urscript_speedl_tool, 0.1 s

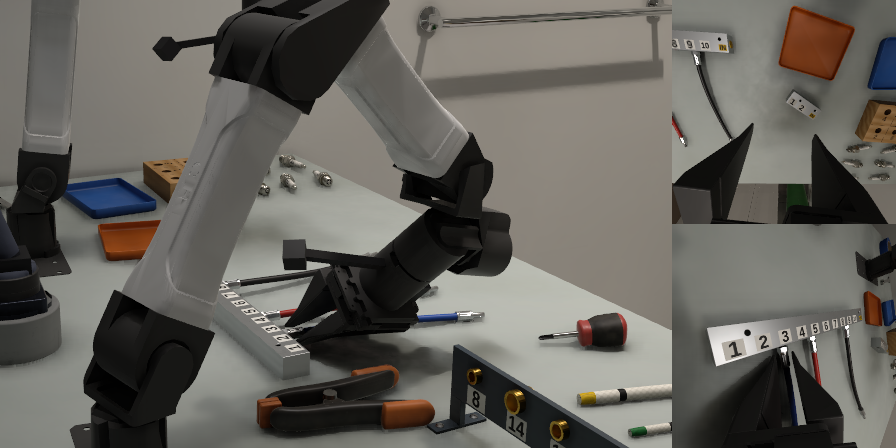R -30 458 1087, -58 71 39, -36 -66 66, 20. L -130 323 1420, -1 100 1, -34 -2 94, 75. Camera 1278, 1 30 95, 100 -2 0

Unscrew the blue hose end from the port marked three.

speedl(in_tool([0.004, -0.015, -0.002, 0.57, 0.08, 0.37]), a=5) # right
rq_move(169) # right
speedl(in_tool([0.000, 0.000, 0.000, 0.00, 0.00, 0.00]), a=5) # left
rq_move(0) # left
